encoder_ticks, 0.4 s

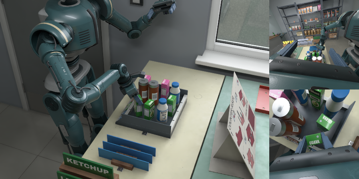R joints 67 42 -92 124 -135 68 52, 399 -70 123, 36 27 -89, 60 -80 0, 46. L joints 26 36 20 107 -56 96 -61, 389 249 433, 6 -100 -7, -93 -3 -36, 110. Torso joints 485. Base. Camera 881 -1291 1152, -31 74 -59, 93 37 -1
2805,2523,999,3460,512,2817,2634,46,2347,2453,2271,3260,1414,3143,1358,110,485,0,0,2048

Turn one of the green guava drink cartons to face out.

2820,2476,1024,3493,492,2944,2817,45,2346,2453,2271,3260,1414,3143,1357,110,486,0,0,2048
